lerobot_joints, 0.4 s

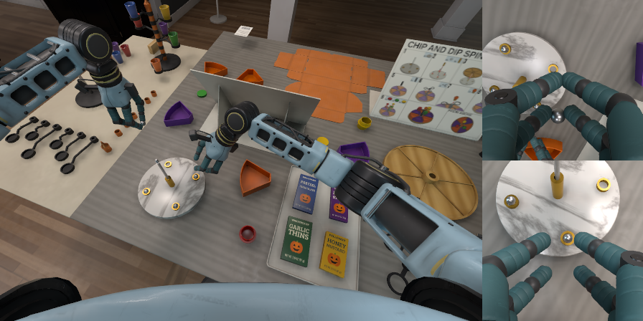R joints 50 8 -64 76 69 -70 46, 460 120 123, -7 55 -83, 99 14 2, 20, tips 19 -18 131, 19 18 132, -19 19 131, -19 -19 131. L joints 78 51 -74 82 81 -95 -152, 542 310 227, 0 1 -100, 100 -3 0, 0, tips 19 6 131, 19 -7 131, -19 -18 131, -19 9 131. Torso joints 742. Base. Head 0 57. Camera 124 2 659, 54 0 -84, 0 -100 0
{"right_j1.pos": 50.2, "right_j2.pos": 7.6, "right_j3.pos": -63.9, "right_j4.pos": 76.4, "right_j5.pos": 69.4, "right_j6.pos": -70.1, "right_j7.pos": 45.5, "right_grip.pos": 18, "right_thumb_x.pos": 18.6, "right_thumb_y.pos": -18.2, "right_thumb_z.pos": 131.4, "right_index_x.pos": 18.6, "right_index_y.pos": 18.2, "right_index_z.pos": 131.5, "right_middle_x.pos": -18.6, "right_middle_y.pos": 18.8, "right_middle_z.pos": 131.3, "right_ring_x.pos": -18.6, "right_ring_y.pos": -18.7, "right_ring_z.pos": 131.1, "left_j1.pos": 77.6, "left_j2.pos": 50.8, "left_j3.pos": -73.9, "left_j4.pos": 81.7, "left_j5.pos": 80.9, "left_j6.pos": -95.4, "left_j7.pos": -152.4, "left_grip.pos": 0, "left_thumb_x.pos": 18.6, "left_thumb_y.pos": 5.9, "left_thumb_z.pos": 130.6, "left_index_x.pos": 18.6, "left_index_y.pos": -7.1, "left_index_z.pos": 130.7, "left_middle_x.pos": -18.6, "left_middle_y.pos": -18.2, "left_middle_z.pos": 131.2, "left_ring_x.pos": -18.6, "left_ring_y.pos": 9.1, "left_ring_z.pos": 131.3, "t1.pos": 742.1, "forward.pos": 0.0, "left.pos": 0.0, "turn_left.pos": 0.0, "pan.pos": -0.1, "tilt.pos": 56.9}

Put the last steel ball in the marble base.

{"right_j1.pos": 61.1, "right_j2.pos": 19.9, "right_j3.pos": -63.6, "right_j4.pos": 86.7, "right_j5.pos": 80.6, "right_j6.pos": -95.8, "right_j7.pos": 19.7, "right_grip.pos": 18, "right_thumb_x.pos": 18.6, "right_thumb_y.pos": -17.9, "right_thumb_z.pos": 131.2, "right_index_x.pos": 18.6, "right_index_y.pos": 17.9, "right_index_z.pos": 131.3, "right_middle_x.pos": -18.6, "right_middle_y.pos": 19.1, "right_middle_z.pos": 131.2, "right_ring_x.pos": -18.6, "right_ring_y.pos": -18.3, "right_ring_z.pos": 131.0, "left_j1.pos": 69.4, "left_j2.pos": 41.5, "left_j3.pos": -88.2, "left_j4.pos": 82.8, "left_j5.pos": 61.5, "left_j6.pos": -88.1, "left_j7.pos": -139.5, "left_grip.pos": 0, "left_thumb_x.pos": 18.6, "left_thumb_y.pos": 3.3, "left_thumb_z.pos": 129.6, "left_index_x.pos": 18.6, "left_index_y.pos": -4.1, "left_index_z.pos": 128.6, "left_middle_x.pos": -18.6, "left_middle_y.pos": -13.4, "left_middle_z.pos": 129.9, "left_ring_x.pos": -18.6, "left_ring_y.pos": 3.5, "left_ring_z.pos": 129.2, "t1.pos": 741.4, "forward.pos": -0.1, "left.pos": -0.1, "turn_left.pos": 0.0, "pan.pos": -0.2, "tilt.pos": 56.9}
